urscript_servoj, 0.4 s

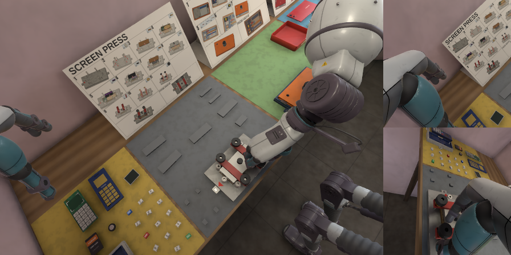R joints 141 15 -101 133 63 -57 66, 431 204 72, 0 -3 -100, 45 89 -3, 23, tips 22 28 153, 23 88 155, 9 54 93. L joints 20 107 31 89 113 -67 -10, 704 582 326, 0 0 -100, -95 30 0, 119, tips 21 14 152, 30 -130 154, 6 -130 154. Torso joints 286. Camera 395 442 648, 41 -26 -88, -68 -72 -10
servoj([2.4533, 0.2670, -1.7548, 2.3269, 1.0916, -1.0014, 1.1543]) # right
rq_move(207) # right
set_thumb([0.022, 0.028, 0.153]) # right
set_index([0.023, 0.088, 0.155]) # right
set_middle([0.009, 0.054, 0.093]) # right
servoj([0.3403, 1.8703, 0.5405, 1.5534, 1.9733, -1.1705, -0.1797]) # left
rq_move(0) # left
set_thumb([0.021, 0.014, 0.152]) # left
set_index([0.030, -0.130, 0.154]) # left
set_middle([0.006, -0.130, 0.154]) # left
set_torso([0.286])

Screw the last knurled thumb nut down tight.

servoj([2.4548, 0.3096, -1.7758, 2.2689, 1.2841, -0.7918, 0.7179]) # right
rq_move(206) # right
set_thumb([0.021, 0.027, 0.153]) # right
set_index([0.023, 0.089, 0.155]) # right
servoj([0.3390, 1.8706, 0.5397, 1.5537, 1.9726, -1.1700, -0.1798]) # left
set_thumb([0.021, 0.013, 0.152]) # left
